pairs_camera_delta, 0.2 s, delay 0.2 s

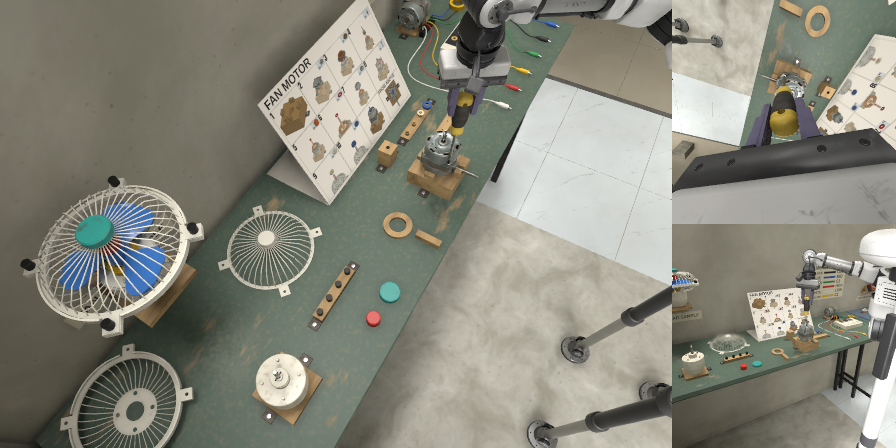R 241 -221 847, 6 49 87, -100 5 4, 31. Base. Camera 913, -6 -50 -87

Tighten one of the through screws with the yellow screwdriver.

position x=-2 y=+0 z=+1 rotation rx=-3.6 ry=-28.7 rz=-50.3 grip=-10 | base forward=+0 left=+0 turn_left=+0.0
